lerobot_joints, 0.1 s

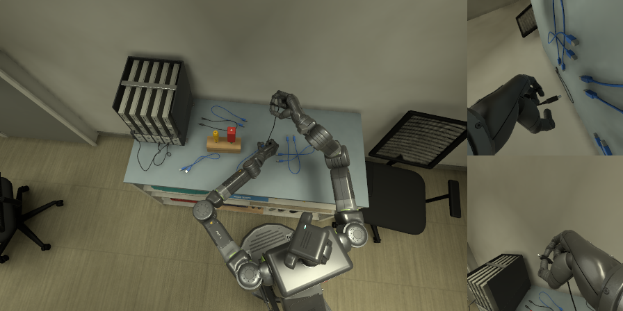R joints 101 19 -34 95 32 -82 82, 606 -63 539, 61 65 -45, 78 -42 46, 0, tips 18 35 106, 19 55 108, 7 45 62, -10 43 56, -22 42 51. L joints 83 19 -85 90 36 -21 -35, 622 -116 115, 89 -27 -36, 29 96 -1, 18, tips 17 -23 106, 17 -70 108, 6 -44 74, -10 -40 66, -21 -39 60. Torso joints 195. Base. Camera 167 253 1354, 33 -13 -93, -35 -94 1
{"right_j1.pos": 100.8, "right_j2.pos": 18.5, "right_j3.pos": -34.1, "right_j4.pos": 94.9, "right_j5.pos": 32.2, "right_j6.pos": -82.4, "right_j7.pos": 81.9, "right_grip.pos": 0, "right_thumb_x.pos": 17.8, "right_thumb_y.pos": 34.8, "right_thumb_z.pos": 106.2, "right_index_x.pos": 18.8, "right_index_y.pos": 54.5, "right_index_z.pos": 107.7, "right_middle_x.pos": 6.6, "right_middle_y.pos": 44.9, "right_middle_z.pos": 62.1, "right_ring_x.pos": -10.0, "right_ring_y.pos": 43.2, "right_ring_z.pos": 56.0, "right_little_x.pos": -22.0, "right_little_y.pos": 42.0, "right_little_z.pos": 51.2, "left_j1.pos": 82.9, "left_j2.pos": 19.3, "left_j3.pos": -84.6, "left_j4.pos": 89.5, "left_j5.pos": 36.2, "left_j6.pos": -21.3, "left_j7.pos": -35.4, "left_grip.pos": 19, "left_thumb_x.pos": 17.3, "left_thumb_y.pos": -23.5, "left_thumb_z.pos": 105.9, "left_index_x.pos": 17.3, "left_index_y.pos": -70.2, "left_index_z.pos": 107.6, "left_middle_x.pos": 6.2, "left_middle_y.pos": -43.6, "left_middle_z.pos": 74.0, "left_ring_x.pos": -9.9, "left_ring_y.pos": -39.8, "left_ring_z.pos": 66.4, "left_little_x.pos": -21.4, "left_little_y.pos": -39.5, "left_little_z.pos": 60.0, "t1.pos": 195.0, "forward.pos": 0.0, "left.pos": 0.0, "turn_left.pos": 0.0}

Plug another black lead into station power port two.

{"right_j1.pos": 100.8, "right_j2.pos": 18.5, "right_j3.pos": -34.1, "right_j4.pos": 94.9, "right_j5.pos": 32.2, "right_j6.pos": -82.4, "right_j7.pos": 81.9, "right_grip.pos": 0, "right_thumb_x.pos": 18.8, "right_thumb_y.pos": 43.2, "right_thumb_z.pos": 102.6, "right_index_x.pos": 19.9, "right_index_y.pos": 46.5, "right_index_z.pos": 102.6, "right_middle_x.pos": 6.6, "right_middle_y.pos": 44.2, "right_middle_z.pos": 62.6, "right_ring_x.pos": -10.1, "right_ring_y.pos": 43.5, "right_ring_z.pos": 55.9, "right_little_x.pos": -21.6, "right_little_y.pos": 42.0, "right_little_z.pos": 51.1, "left_j1.pos": 82.9, "left_j2.pos": 19.3, "left_j3.pos": -84.6, "left_j4.pos": 89.5, "left_j5.pos": 36.2, "left_j6.pos": -21.3, "left_j7.pos": -35.4, "left_grip.pos": 17, "left_thumb_x.pos": 17.3, "left_thumb_y.pos": -25.5, "left_thumb_z.pos": 105.9, "left_index_x.pos": 17.3, "left_index_y.pos": -67.1, "left_index_z.pos": 107.6, "left_middle_x.pos": 6.2, "left_middle_y.pos": -43.6, "left_middle_z.pos": 74.1, "left_ring_x.pos": -9.9, "left_ring_y.pos": -39.8, "left_ring_z.pos": 66.6, "left_little_x.pos": -21.3, "left_little_y.pos": -39.5, "left_little_z.pos": 60.0, "t1.pos": 195.0, "forward.pos": 0.0, "left.pos": 0.2, "turn_left.pos": 0.0}
